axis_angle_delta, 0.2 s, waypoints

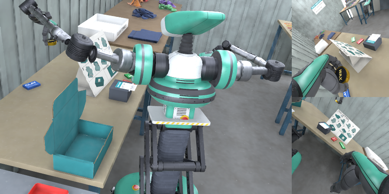R 422 -218 950, 4 17 -98, 26 95 17, 86, tips 15 -4 125, 21 97 126, 4 97 126, -12 98 121, -27 98 106. L 256 647 1127, 4 -4 -100, -81 58 -5, 52, tips 16 -10 124, 21 -76 125, 4 -77 125, -12 -71 122, -27 -90 109. Base. Camera -1213 394 1683, 85 -16 -50, -11 -99 12

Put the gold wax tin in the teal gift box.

right position: 0.0 -0.1 -0.1; rotation: 0.99 -0.09 -0.07 0.2; gripper: 8.7; thumb: 0.0 0.0 0.0; index: 0.0 0.0 0.0; middle: 0.0 0.0 0.0; ring: 0.0 0.0 0.1; little: 0.0 0.1 0.0
left position: 0.0 -0.2 0.1; rotation: 0.98 -0.16 0.08 0.1; gripper: 3.7; thumb: 0.1 -1.4 -0.1; index: 0.0 0.9 -0.1; middle: 0.0 0.4 -0.1; ring: 0.0 0.0 0.0; little: 0.0 0.0 0.0
base: -1.3 -3.1 1.6
